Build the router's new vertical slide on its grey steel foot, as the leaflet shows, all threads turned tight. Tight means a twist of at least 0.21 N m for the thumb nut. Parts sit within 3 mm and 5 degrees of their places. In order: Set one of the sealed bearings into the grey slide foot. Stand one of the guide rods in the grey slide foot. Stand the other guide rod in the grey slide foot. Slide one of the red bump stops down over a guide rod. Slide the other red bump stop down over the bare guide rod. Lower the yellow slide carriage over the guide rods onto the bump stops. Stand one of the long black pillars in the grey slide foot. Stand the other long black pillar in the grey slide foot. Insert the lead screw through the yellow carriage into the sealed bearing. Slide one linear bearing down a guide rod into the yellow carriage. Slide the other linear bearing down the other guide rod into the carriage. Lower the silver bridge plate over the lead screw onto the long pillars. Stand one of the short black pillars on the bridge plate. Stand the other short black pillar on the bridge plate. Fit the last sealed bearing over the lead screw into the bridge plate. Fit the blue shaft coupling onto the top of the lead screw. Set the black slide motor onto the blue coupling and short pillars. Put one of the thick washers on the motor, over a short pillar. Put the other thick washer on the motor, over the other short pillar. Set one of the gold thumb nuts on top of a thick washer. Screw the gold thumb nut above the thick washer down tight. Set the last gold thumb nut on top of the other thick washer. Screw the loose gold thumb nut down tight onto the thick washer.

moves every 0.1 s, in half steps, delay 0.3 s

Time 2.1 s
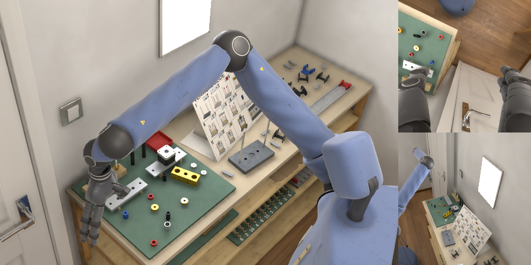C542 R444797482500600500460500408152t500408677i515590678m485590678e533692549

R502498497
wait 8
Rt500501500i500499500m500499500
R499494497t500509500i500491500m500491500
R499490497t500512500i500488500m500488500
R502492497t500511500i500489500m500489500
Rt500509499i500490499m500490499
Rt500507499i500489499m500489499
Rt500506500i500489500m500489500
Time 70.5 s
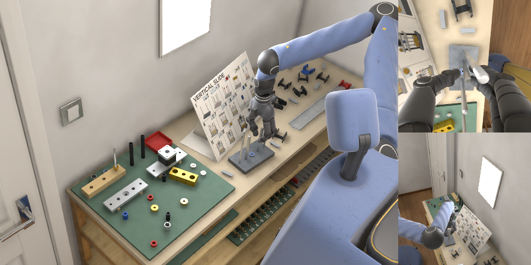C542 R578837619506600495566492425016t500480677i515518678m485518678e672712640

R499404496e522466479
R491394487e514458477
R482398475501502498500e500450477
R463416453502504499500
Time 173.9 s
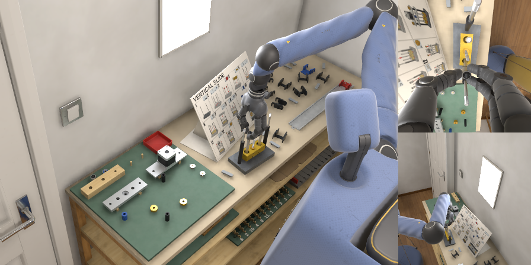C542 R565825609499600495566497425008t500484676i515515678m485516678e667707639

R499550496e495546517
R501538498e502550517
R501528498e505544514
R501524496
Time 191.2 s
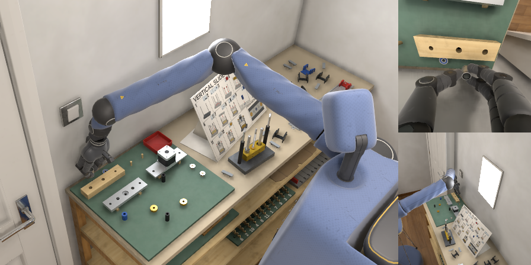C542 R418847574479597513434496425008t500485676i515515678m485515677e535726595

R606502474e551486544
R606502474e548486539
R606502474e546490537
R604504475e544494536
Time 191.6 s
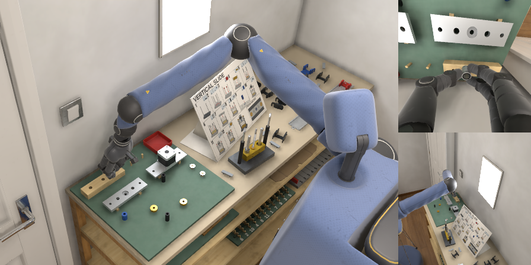C542 R440843570478597514434496425008t500485676i515515678m485515677e547719607

R599506478e541498533
R596508479e540500531
R584522478e527510524
R564542484e513524520
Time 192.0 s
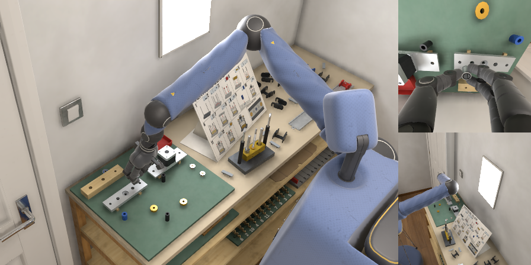C542 R463844565478597514434496425008t500485676i515515678m485515677e558715615

R540552488
R518546494
R505530497
R501512496
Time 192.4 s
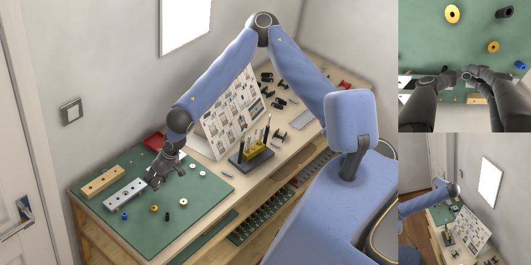C542 R481849561478597514434496425008t500485676i515515678m485515677e564716620

hold
hold
hold
Rt500503499i500497499m500498500
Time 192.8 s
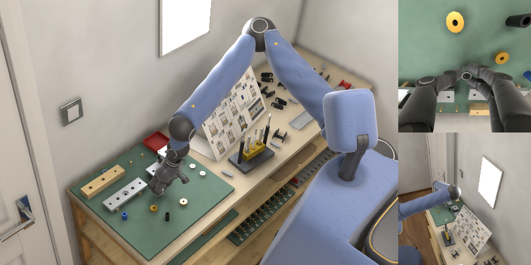C542 R483857561479597513434496425008t500485676i515515678m485515677e563721621

Rt500499500i500499500m500499500
Rt500498500i500502500m500501500
Rt500497500i500503500m500503500
Rt500497500i500504500m500504500
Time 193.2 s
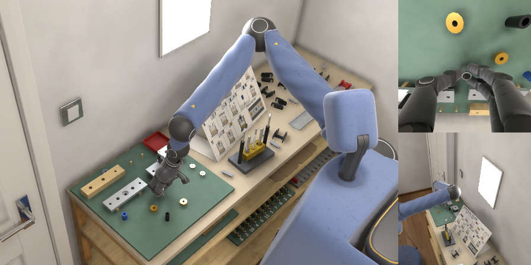C542 R483856561479597513434496425009t500484676i515515678m485515678e563721621

Rt500493500i500507500m500508500
hold
hold
Rt500498500
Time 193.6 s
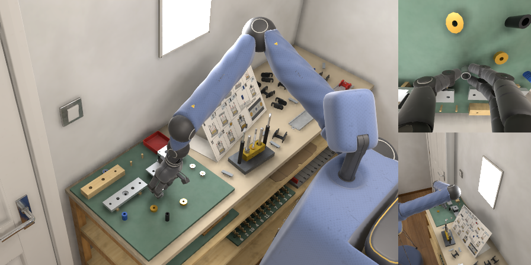C542 R483856561479597513434496425015t500480677i515518678m485518678e563721621

Ri500501500
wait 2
R501476498500498500500
R501458498501494498500
R499460498503482495500e508470494
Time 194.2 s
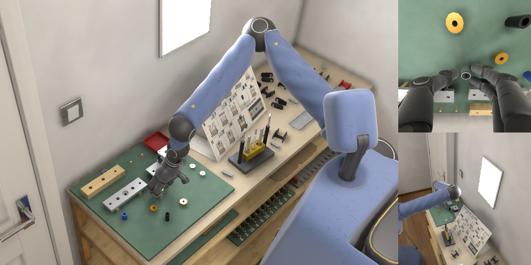C542 R483856561479597513434496425027t500475677i515524678m485524678e563721621

R497474497504470491500e502476492
R497486497503464488500e500486494
R496490499503464488500
R498492499503464488500
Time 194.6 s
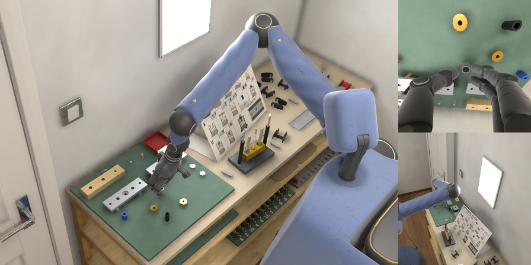C542 R483850561480597513441499419027t500475677i515524678m485524678e565717620

R499494498503462488500
R499494496501462490500
R497494497501462490500e496490491
R496494499501462490500
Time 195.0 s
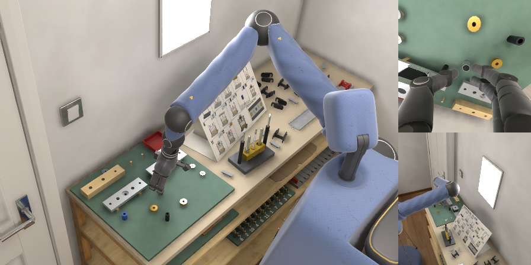C542 R482848561486598510465505406027t500475677i515524678m485524678e564713619

R497492497501462490500
R499492498501462490500
R499494498500462492500
R499494498498462491500e494490490
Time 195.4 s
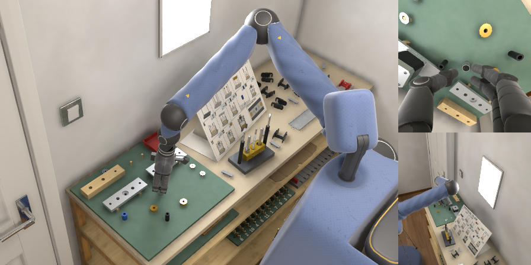C542 R482848561491599507494506400027t500475677i515524678m485524678e563711617

R499494498498464491500
R497494497498462491500
R497494497498462491500
R499494498498464493500
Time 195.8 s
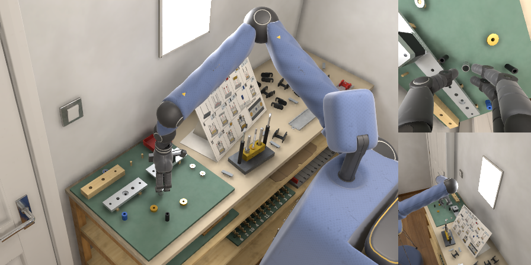C542 R482847561496600504523505403027t500475677i515524678m485524678e562709614

R499496498496468493500
R499498498496468493500e490492489
R499500498497470495500
R499502498497476495500
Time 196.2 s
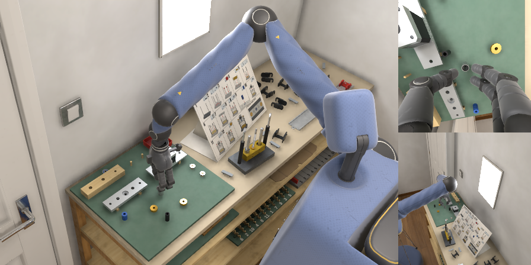C542 R481846561501600502549501413027t500475677i515524678m485524678e561706612

R499506498499484498500
R501504498500492500500
R501500496500498500500
hold
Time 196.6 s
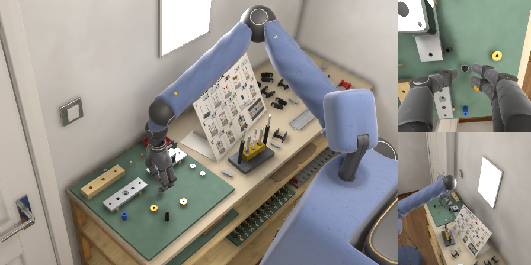C542 R481846561505600500565496424027t500475677i515524678m485524678e559705610

R501498498
R501498498
hold
R501504498
R500518500
R500528500
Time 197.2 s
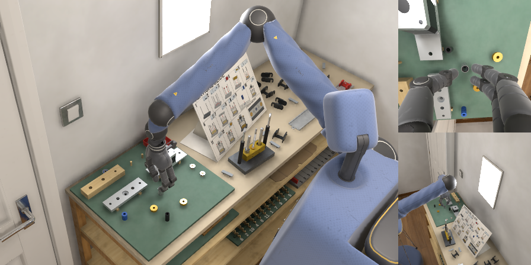C542 R481847561505600500567496426027t500475677i515524678m485524678e558705610

R500530500
R501526498
R501520496
R501514496
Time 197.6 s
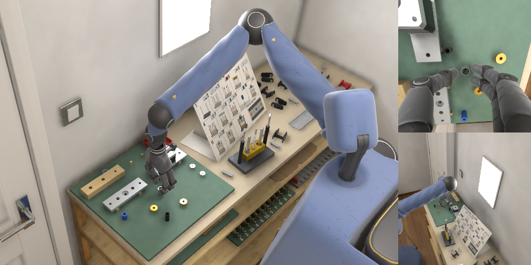C542 R481852561506600499567496426027t500475677i515524678m485524678e557708610

hold
hold
hold
Rt500505500i500495500m500495500
